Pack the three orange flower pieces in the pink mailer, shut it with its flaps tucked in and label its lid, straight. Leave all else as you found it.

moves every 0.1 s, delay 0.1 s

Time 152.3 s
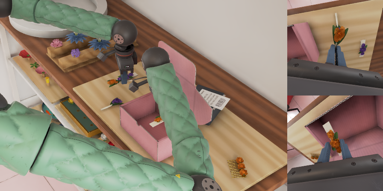C538 R514751545517598495467511594028e527712425 L477753597496600508477491597004e361691637

hold
hold
Re502496505
Re507486504
Re511478505
Re512475505
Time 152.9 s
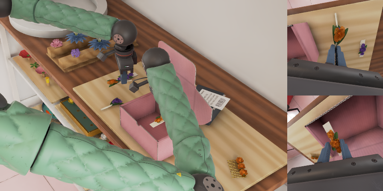C538 R515752545517598495467511594028e528709424 L477753598496600508477491597004e361691637

Re511475506
Re510475506
Re508479507
R498498500
hold
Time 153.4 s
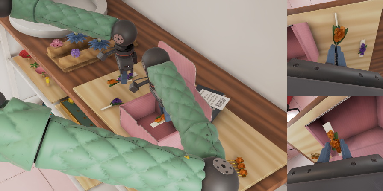C538 R515751545517598495467511594028e534696425 L477753598496600508477491597004e361691637

hold
R499501500
R499516500
R498533500
R498543500
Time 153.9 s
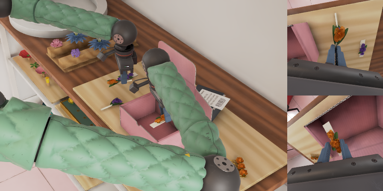C538 R515754545517598495467511594028e534696425 L477753597496600508477491597004e361691637

R499541500501500501500
R499535500
R499527499
R499519499
R499511500500500499513
